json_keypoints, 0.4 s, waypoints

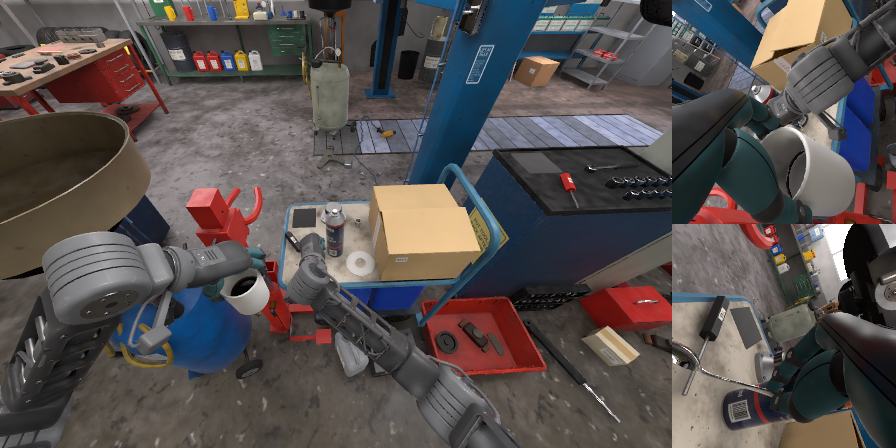R 623 47 891, 44 -37 -82, 86 45 25, 0, tips 15 39 124, 24 51 125, 6 52 125, -10 43 56. L 433 190 1071, 12 12 -98, -69 72 0, 71, tips 15 -5 125, 24 -91 126, 6 -91 126, -10 -43 55. Base. Head 0 50. Camera 237 0 1486, 64 0 -77, 0 -100 0
{"right": {"points": [570.3, 91.3, 989.6, 614.2, 42.3, 888.8, 631.4, 51.3, 893.9], "thumb": [14.6, 39.0, 124.2], "index": [24.4, 50.5, 125.4], "middle": [6.1, 51.8, 125.3], "ring": [-10.0, 42.7, 55.6]}, "left": {"points": [418.7, 175.6, 1189.1, 401.9, 223.3, 1071.2, 464.9, 157.6, 1070.8], "thumb": [15.2, -5.0, 124.5], "index": [24.0, -90.9, 125.6], "middle": [6.0, -90.9, 125.8], "ring": [-9.9, -43.4, 55.4]}, "base": [0.0, 0.0, 0.000], "head": [0.001, 0.872]}

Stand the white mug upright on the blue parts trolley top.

{"right": {"points": [591.8, 67.2, 958.7, 611.2, 40.0, 843.0, 630.1, 45.2, 846.7], "thumb": [16.1, 53.0, 119.2], "index": [21.9, 43.1, 122.4], "middle": [5.7, 45.6, 121.9], "ring": [-9.9, 42.3, 55.9]}, "left": {"points": [419.1, 175.6, 1190.9, 407.5, 218.0, 1072.8, 460.3, 162.9, 1072.6], "thumb": [16.5, -36.4, 120.6], "index": [22.7, -74.5, 125.5], "middle": [6.0, -76.1, 123.4], "ring": [-9.9, -43.5, 55.3]}, "base": [0.1, 0.1, 0.000], "head": [0.003, 0.873]}
